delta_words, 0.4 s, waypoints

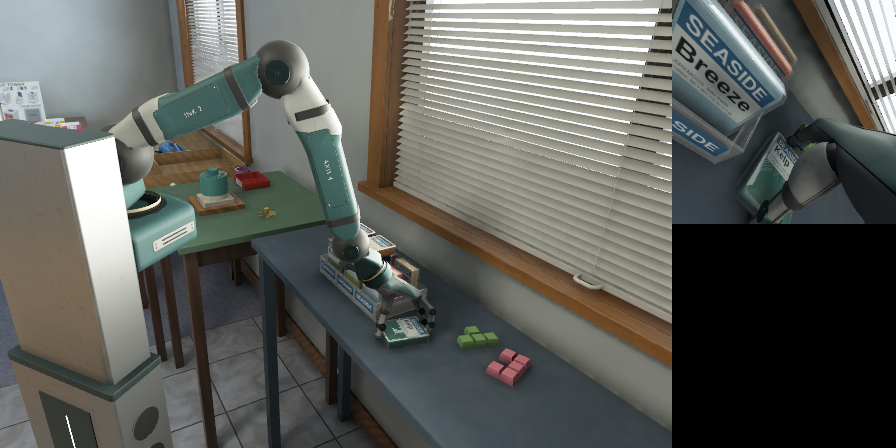R 157 623 875, 7 97 -22, 96 -1 27, 92, tips 15 -10 124, 21 97 126, 4 97 125. Base. Camera 643, 1 39 92, 100 -2 0

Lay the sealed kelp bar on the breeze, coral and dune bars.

R left 1 up 17 away 5 tipaway 0 close 15t501530504i500483502m500486500
